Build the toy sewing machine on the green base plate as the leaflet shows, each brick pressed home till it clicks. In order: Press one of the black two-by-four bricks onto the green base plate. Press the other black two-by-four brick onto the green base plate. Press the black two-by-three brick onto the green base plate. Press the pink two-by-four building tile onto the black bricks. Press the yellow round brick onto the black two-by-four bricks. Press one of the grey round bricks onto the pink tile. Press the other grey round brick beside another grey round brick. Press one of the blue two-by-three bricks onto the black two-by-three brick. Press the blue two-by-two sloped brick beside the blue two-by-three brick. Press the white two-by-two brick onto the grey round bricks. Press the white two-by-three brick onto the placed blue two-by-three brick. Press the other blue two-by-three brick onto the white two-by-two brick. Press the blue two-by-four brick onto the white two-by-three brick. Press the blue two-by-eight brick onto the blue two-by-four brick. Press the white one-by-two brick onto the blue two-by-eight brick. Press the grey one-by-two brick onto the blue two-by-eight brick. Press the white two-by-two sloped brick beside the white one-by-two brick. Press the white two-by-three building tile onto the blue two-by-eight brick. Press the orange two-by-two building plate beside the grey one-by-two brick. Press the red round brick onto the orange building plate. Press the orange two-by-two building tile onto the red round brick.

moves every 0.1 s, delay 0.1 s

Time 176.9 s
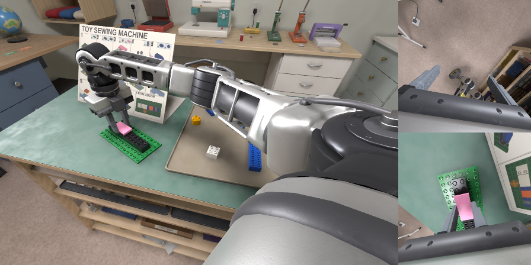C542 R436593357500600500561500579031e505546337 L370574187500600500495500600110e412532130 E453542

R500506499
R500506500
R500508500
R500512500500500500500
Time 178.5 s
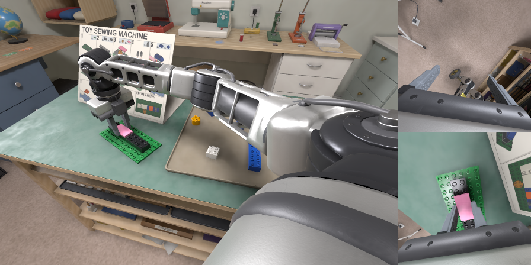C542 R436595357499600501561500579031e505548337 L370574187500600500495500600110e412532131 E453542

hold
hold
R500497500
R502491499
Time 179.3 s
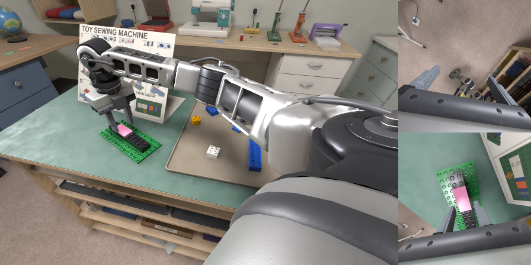C542 R440588355500600500567500574042e508546338 L370574187500600500495500600110e412532130 E453542

R535491483500519500500e537500510
R537496483499519500500e540497509
R537499482499519500510e539498506
R538501483499519499500e536501503
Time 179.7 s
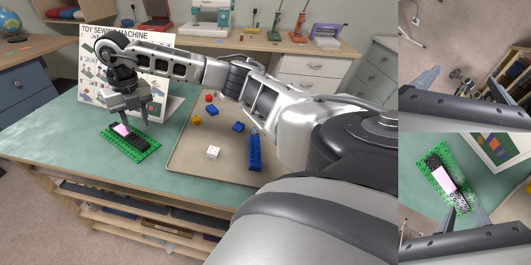C542 R455584348499600500585500553042e523545342 L370574187500600500495500600110e412532130 E453542

R539501485499520499500e536502501
R539501488499520500500e539498500
R540501492500519500500e540496498
R540501498499519500500
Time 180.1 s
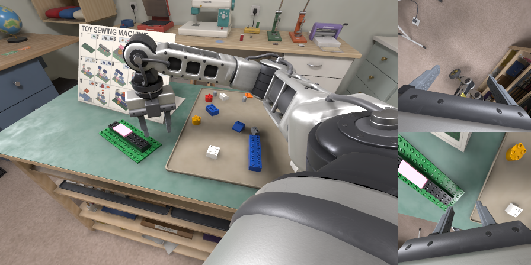C542 R471584342499600500596501527052e540545343 L370573187500600500495500600110e412532130 E453542

R539501505499519499500
R535501516499519499500
R530502525500519500500
R522502533500519500500
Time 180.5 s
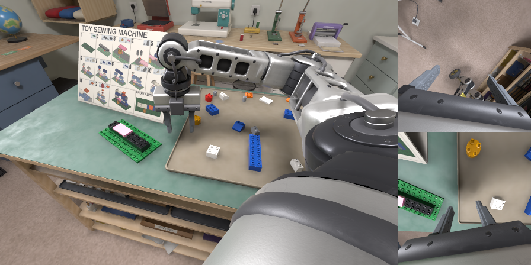C542 R487584346500600500600500499052e556542340 L370573187500600500495500600110e412532130 E453542

R515502537500518500500
R511502539500518500500
R509504539500519499500
R508507537500519499500
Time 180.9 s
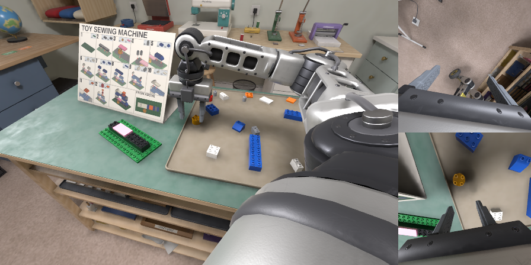C542 R494585361499600500596500471052e562541339 L370573187500600500495500600110e412532130 E453542

R507509532500519500500
R505512521501519500500
R502512510501517500500
R500510504501511500500
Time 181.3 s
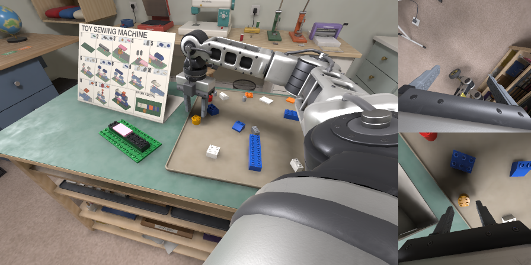C542 R496590373500600500584500446052e559542339 L370573187500600500495500600110e412532130 E453542

R500505501
R500502500
hold
hold
R500505499
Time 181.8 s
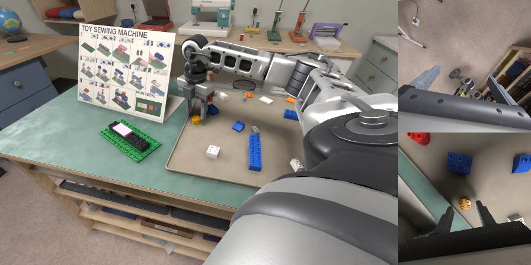C542 R496592373500600500580500440052e560543339 L370573187500600500495500600110e412532130 E453542

R501510499
R501513500
R500512500
R500508500
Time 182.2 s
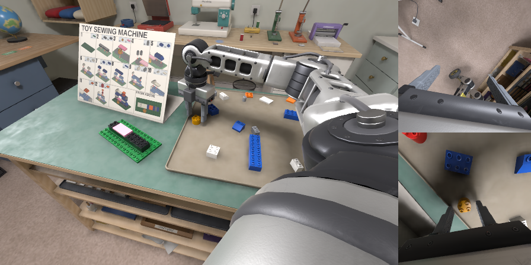C542 R497595373500600500580500440052e560544339 L370573187500600500495500600110e412532130 E453542

R500504500
hold
hold
R500500500500500500460
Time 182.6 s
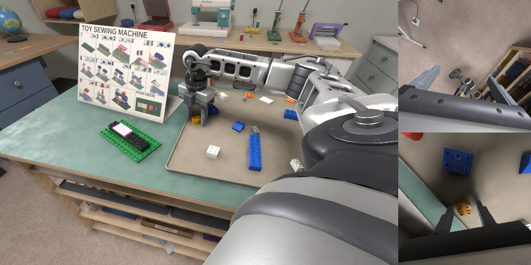C542 R496597373500600500580500441052e560544339 L370573187500600500495500600110e412532130 E453542

R500500500500500500460
R500500500500500500460
R500500500500500500490
R500500500500500500490
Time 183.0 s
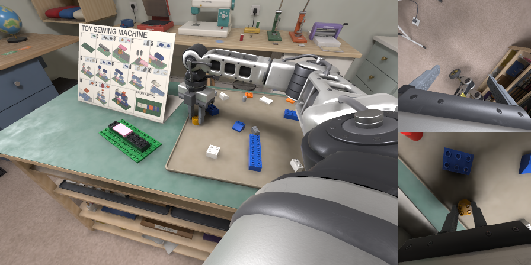C542 R496597373500600500580500441030e560544339 L370573187500600500495500600110e412532130 E453542

R500500500500500500490
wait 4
R499486497
R498473492
R495469477
R493474461
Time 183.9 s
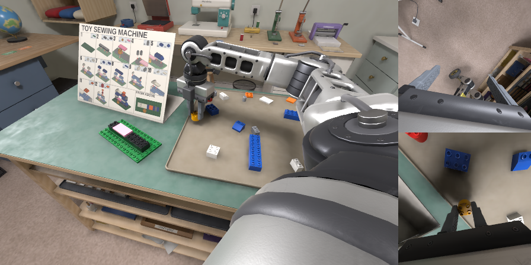C542 R496590371500600501580501440030e560543339 L370573187500600500495500600110e412532130 E453542

R490482450
R486490446
R478496449499501500500
R467498456e469505509
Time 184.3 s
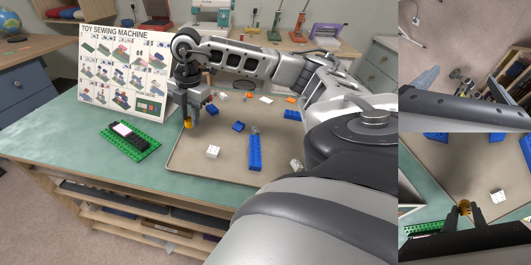C542 R491583350500600501580501440030e561541339 L370573187500600500495500600110e412532130 E453542

R455498470e454507511
R447498484499500500500e444509509
R444500496e442502506
R444500505e446494503
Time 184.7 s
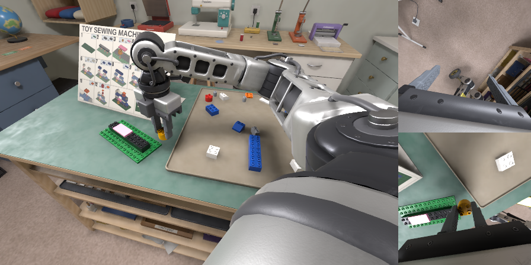C542 R471583339500600499580500440030e544545343 L370574187500600500495500600110e412532130 E453542

R444499512501501501500e446496498
R444500516e448496494
R445502518e447494490
R448504519
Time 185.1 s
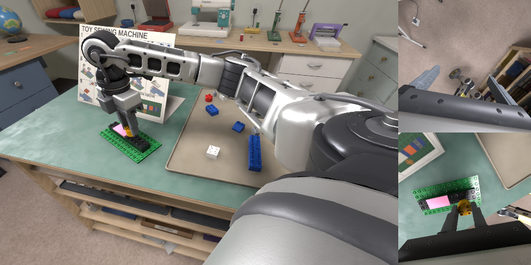C542 R447583344500600500579499439030e520543342 L370574187500600500495500600110e412532130 E453542

R460510515
R473515511
R486514507
R495511503
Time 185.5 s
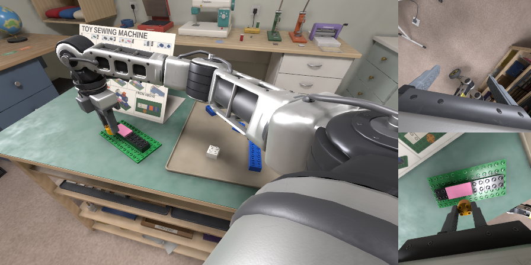C542 R432587350500600500579500439030e503542337 L370574187500600500495500600110e412532130 E453542

R500507501500501500500
hold
R500501500500500500500
hold
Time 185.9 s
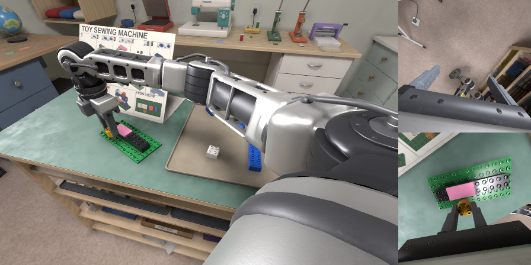C542 R431590350500600500579500438030e502543336 L370574187500600500495500600110e412532130 E453542

hold
R501500501
hold
hold
hold
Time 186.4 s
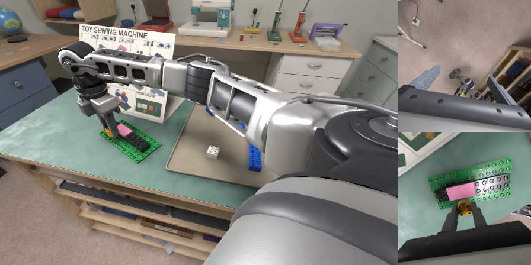C542 R432590350500600500579500439030e502543336 L370574187500600500495500600110e412532130 E453542

R500501500
R500503501
R500509501
R500514501
R500513500
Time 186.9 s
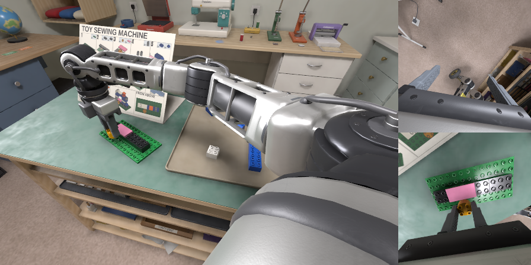C542 R432592350500600500579500439030e502544336 L370574187500600500495500600110e412532130 E453542

R500509500
R501506500
R500505501
R500505501
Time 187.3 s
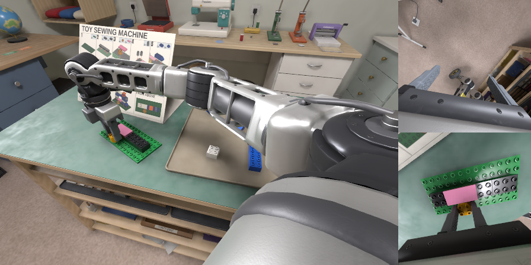C542 R432596351500600500579500439030e502546336 L370574187500600500495500600110e412532130 E453542

R500505500
R500506500
R500508500
R500510500
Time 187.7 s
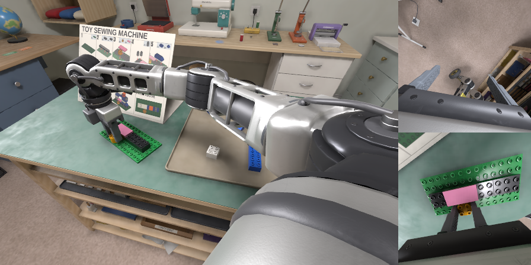C542 R431597351500600500579500438030e502546336 L370574187500600500495500600110e412532131 E453542

R500510500
hold
hold
R500505500
R500502500500500500515
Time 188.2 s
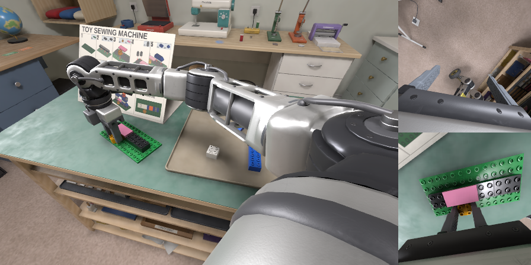C542 R431598351500600500579500438030e502547336 L370574187500600500495500600110e412532131 E453542

R500501500500500500512
hold
R500499499
R500497499
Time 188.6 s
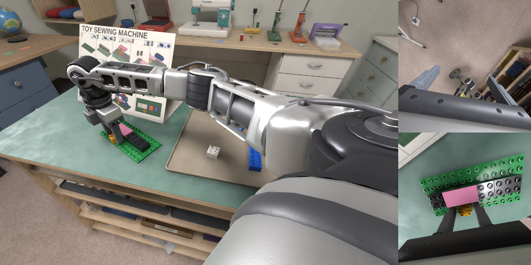C542 R432598351500600500579500438042e502547336 L370574187500600500495500600110e412532130 E453542

R501487500
R503476502
R513470505500498500500
R524471508500496500500
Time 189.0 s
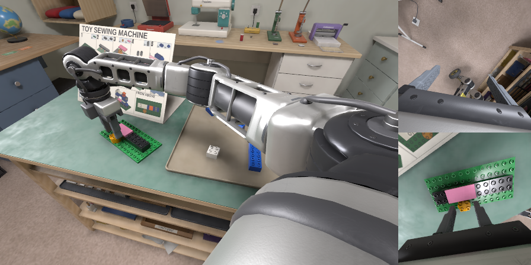C542 R433591351500600500579500439042e503544336 L370574187500600500495500600110e412532130 E453542

R536483512500495500500
R542497514499495500494
R536506512499496499500
R524507508500496499500
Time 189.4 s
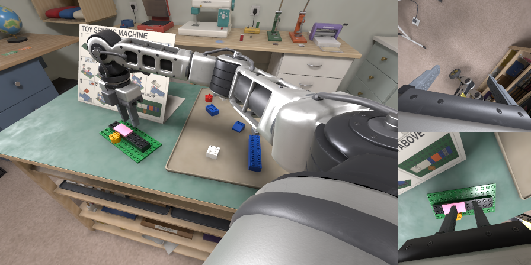C542 R448585356499600500583501444036e516542341 L370574187500600500495500600110e412532130 E453542

R511505503
R504502501500499500500
hold
hold
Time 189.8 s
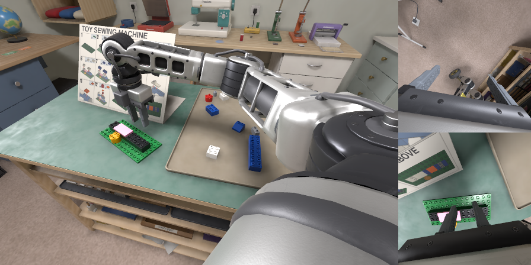C542 R453587357500600500585500447036e522543343 L370574187500600500495500600110e412532130 E453542

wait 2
B500500504
B500500514
B500500528
R499500500 L500500499 B500500542
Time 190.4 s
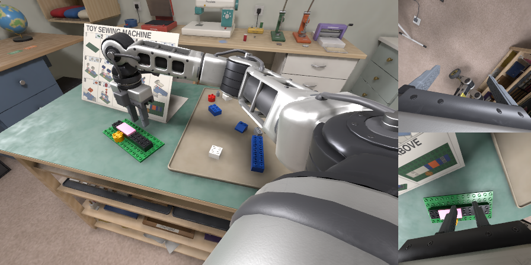C542 R453587357500600500585500447036e524543342 L370574187500600500495500600110e411532131 E453542

B500500555
R499500499 L500500499 B500500564
L500500499 B500500571
B500500574
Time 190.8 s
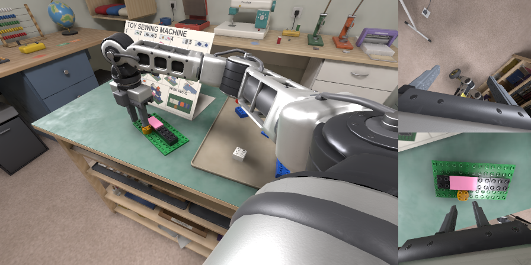C542 R452587357500600500585500447036e525543342 L370574187500600500495500600110e410532133 E453542

R499500500 L500500499 B500500573
B500500569
R500500500 B500500562
B500500553
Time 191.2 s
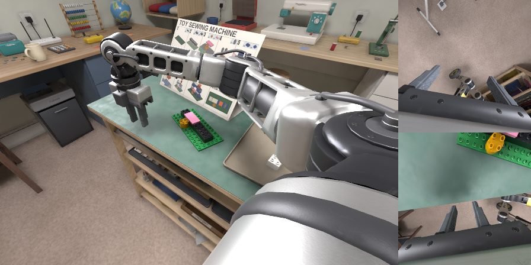C542 R452587357500600500585500447036e525543342 L370574187500600500495500600110e410532132 E453542

R501500500 L500500501 B500500541
R501500501 B500500527
L500500501 B501500512
R502500501 L500500502 B508500502
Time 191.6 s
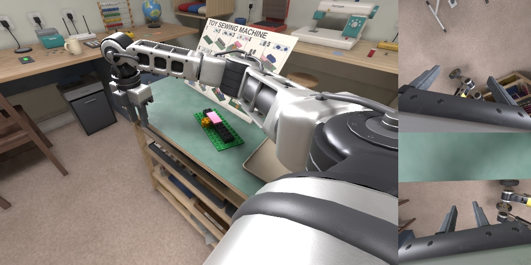C542 R452587357500600500585500447036e523543343 L370574187500600500495500600110e412532131 E453542

B522500499
B538500499
B550500500
B553500500
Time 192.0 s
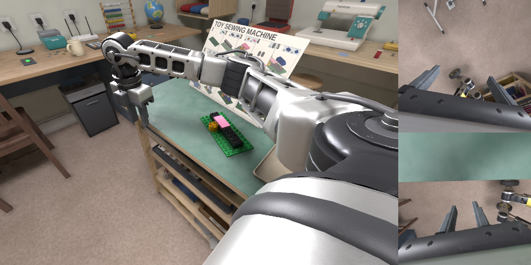C542 R453587357500600500585500447036e524543341 L370574187500600500495500600110e414532128 E453542

B548500500
B536500500
B519500500
B504500495
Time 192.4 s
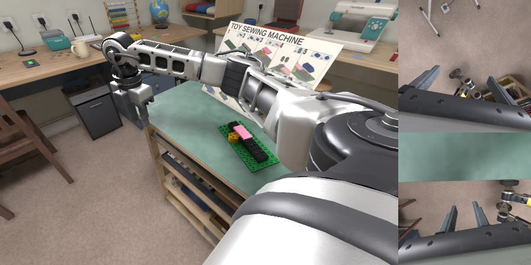C542 R453587357500600500585500447036e524543341 L370574187500600500496500600110e413532129 E453542

B498500482
B498500464
R501501502 L500500502 B500500449
L500500502 B500500438
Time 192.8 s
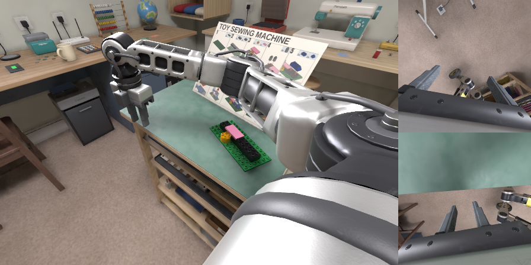C542 R453587357500600500585500447036e520543343 L370574187500600500495500600110e414532129 E453542

L500500501 B500500434
B500500436
B501500444
B501500456
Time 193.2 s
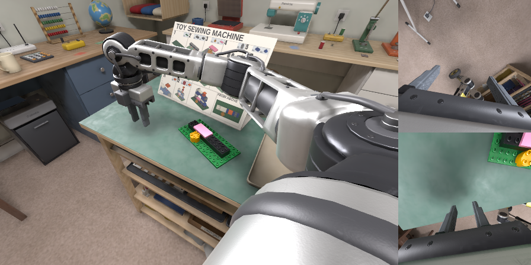C542 R453587358500600500585500447036e520543343 L370574188500600500495500600110e414532128 E453542

L500500499 B500500472
R499500499
L500500498
hold
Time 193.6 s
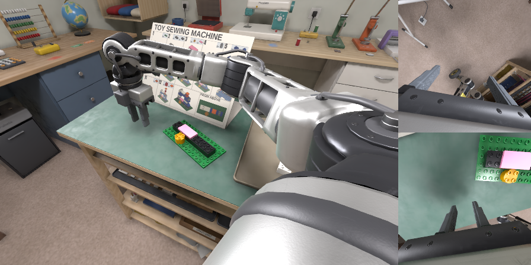C542 R453587357500600500585500447036e523543343 L370574187500600500495500600110e411532131 E453542

hold
R500500500
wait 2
R512496497500499500500
R526492493500498500500
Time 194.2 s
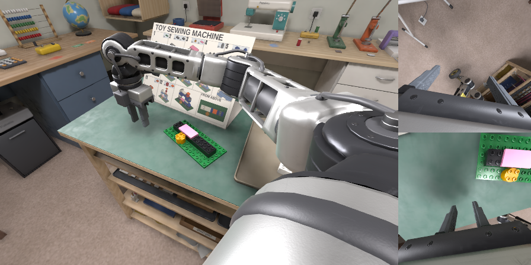C542 R453587357500600500585500447036e523543343 L370574187500600500495500600110e412532130 E453542

R540493489500497500500
R549497486500495500500
R555499485500494500500
R556499485499494499500
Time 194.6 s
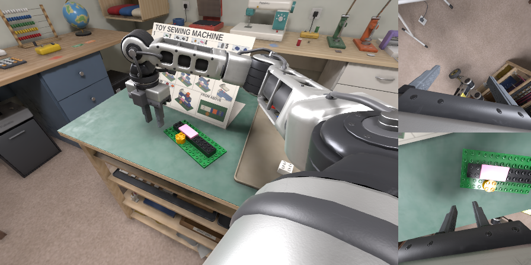C542 R468585353499600501587501451036e539543343 L370574187500600500495500600110e412532130 E453542

R556500486499495499500
R555501487499495500500
R556501488499494500500
R556500489499494499500
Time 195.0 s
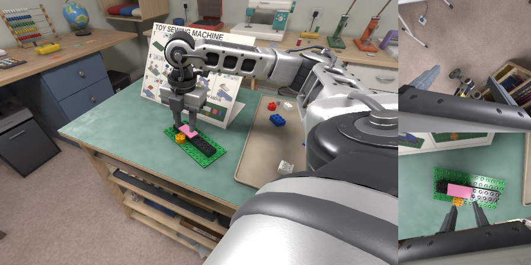C542 R491585347499600501591501458036e563539338 L370574187500600500495500600110e412532130 E453542

R556500490500495499500
R557500491500495500500
R557500493499494500500
R557500495499494499500e538475453
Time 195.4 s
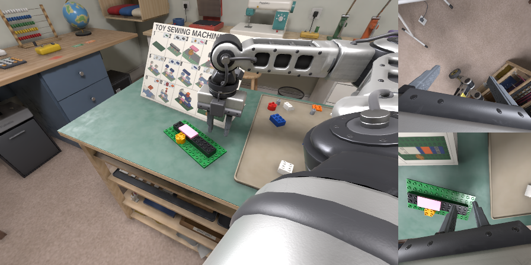C542 R516585342499600501594501465036e586529324 L370574187500600500495500600110e412532130 E453542

R556500497500495499500e533478450
R557500499500495500500e527480449
R557500503500495500500e521484452
R556500507500495500500
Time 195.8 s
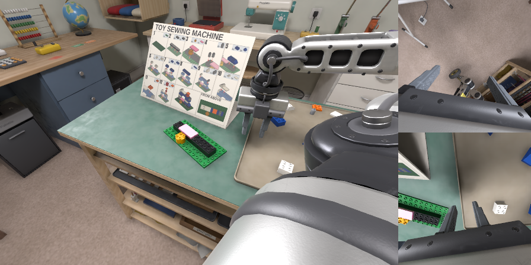C542 R540585341500600500596500473036e600519302 L370574187500600500495500600110e412532130 E453542

R555501512500494499500
R554500518500494499500
R550500525500494500500e502502492
R545501532500494500500e500506504
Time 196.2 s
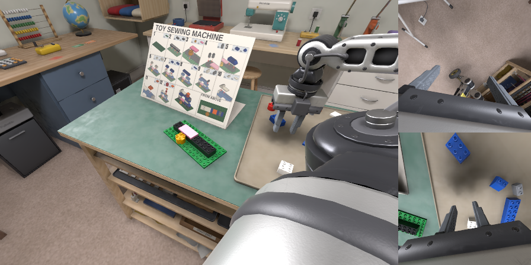C542 R563585345500600500598500481036e604515288 L370574187500600500495500600110e412532130 E453542

R537501541500494499500e496509520
R528501548500495499500e492510531
R518501553500495499500e487513540
R510501556500494499500
